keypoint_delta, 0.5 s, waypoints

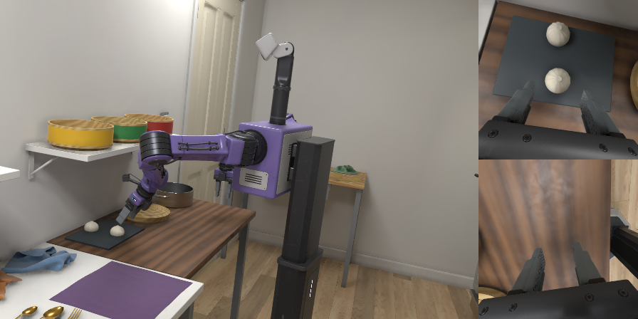R -15 551 2037, 1 100 0, 95 0 -30, 44. L -368 569 1630, -50 85 16, 30 0 95, 71. Base. Camera 1457, 2 18 98, 99 -11 0

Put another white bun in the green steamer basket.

R500500500 L467556512499499496502499504
